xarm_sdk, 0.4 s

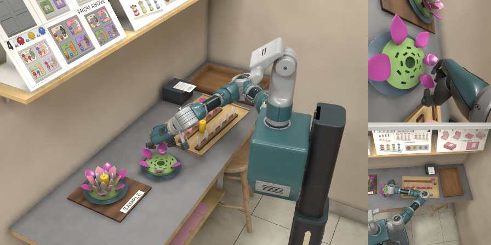R 508 -215 45, 13 -45 -88, 91 40 -7, 29, tips 16 17 107, 16 77 108, 6 44 74, -10 40 66, -21 39 59. Base. Camera -10 1113 1125, 25 -79 -56, -95 -30 0
arm.set_servo_cartesian([508.4, -215.5, 45.2, -175.6, 27.7, 115.9])
arm.set_gripper_position(253)
arm.move_thumb(16.2, 16.8, 106.9)
arm.move_index(16.0, 77.0, 107.5)
arm.move_middle(6.3, 43.7, 74.0)
arm.move_ring(-10.0, 40.1, 66.1)
arm.move_little(-21.3, 39.2, 59.0)
base.move(0.0, 0.0, 0.0)

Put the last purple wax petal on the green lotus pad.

arm.set_servo_cartesian([498.7, -258.7, 93.2, -175.6, 28.5, 113.2])
arm.set_gripper_position(255)
arm.move_index(15.9, 76.8, 107.6)
arm.move_middle(6.3, 43.6, 74.4)
arm.move_ring(-10.4, 40.2, 65.6)
arm.move_little(-20.7, 39.3, 59.3)
base.move(-0.1, -0.1, 0.0)
